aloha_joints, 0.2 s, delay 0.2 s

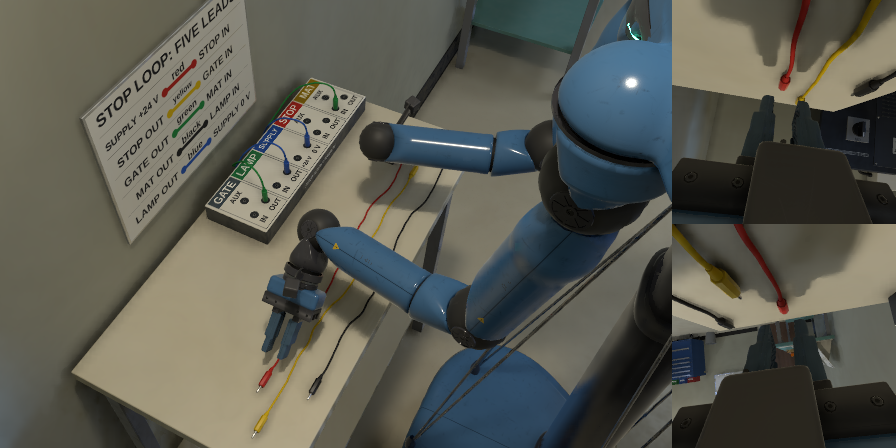R joints -16 7 81 -46 -100 -77, 460 -271 53, 0 -74 -67, 100 0 0, 21. L joints -12 6 82 -47 -97 -80, 458 302 53, 0 74 -67, -100 -1 0, 21. Torso joints 795. Base. Camera 99 776 1156, 28 -55 -79, -89 -46 1
[-0.206, 0.097, 1.435, -0.820, -1.701, -1.400, 0.22, -0.281, 0.120, 1.408, -0.811, -1.750, -1.347, 0.22, 0.795, 0.000, 0.000, 0.000]

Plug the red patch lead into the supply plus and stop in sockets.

[-0.127, 0.098, 1.358, -0.826, -1.591, -1.398, 0.22, -0.202, 0.116, 1.335, -0.816, -1.646, -1.338, 0.22, 0.795, 0.000, 0.000, 0.000]
